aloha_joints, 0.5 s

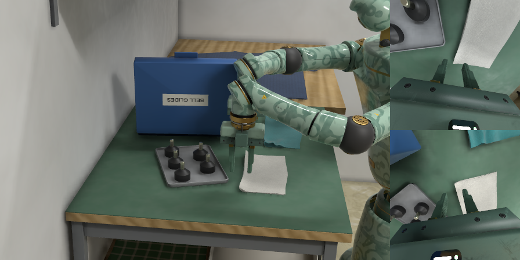R joints 111 -15 -79 48 126 -122 25, 596 105 65, 0 0 -100, -98 19 0, 35. L joints 104 45 -70 79 130 -131 -21, 635 319 65, 0 0 -100, -98 19 0, 35. Torso joints 130. Base. Camera 830 1767 747, -5 -93 -37, -100 4 2
[1.813, 0.791, -1.228, 1.383, 2.274, -2.283, -0.367, 0.32, 1.942, -0.260, -1.386, 0.831, 2.200, -2.129, 0.443, 0.32, 0.130, 0.000, 0.000, 0.000]

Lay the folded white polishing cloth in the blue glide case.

[1.702, 0.792, -1.196, 1.396, 2.148, -2.186, -0.435, 0.26, 1.851, -0.258, -1.407, 0.839, 2.088, -2.045, 0.394, 0.26, 0.130, 0.000, 0.000, 0.000]
